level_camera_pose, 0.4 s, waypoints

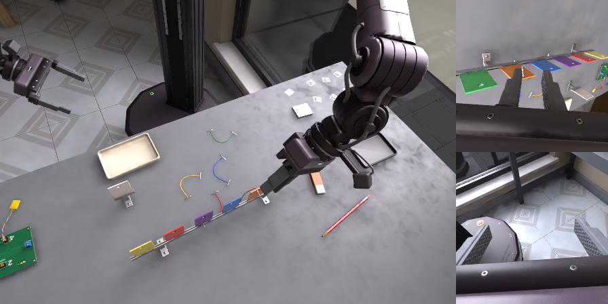R -377 603 525, 85 52 -3, -3 -1 -100, 110. L 133 488 214, -50 82 -27, -72 -57 -39, 25. Camera 1410, 8 86 51, 100 -9 0
R406651381585552497497499400110 L533622303450582473428443461025

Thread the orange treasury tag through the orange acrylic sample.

L531630303451583473427444461025
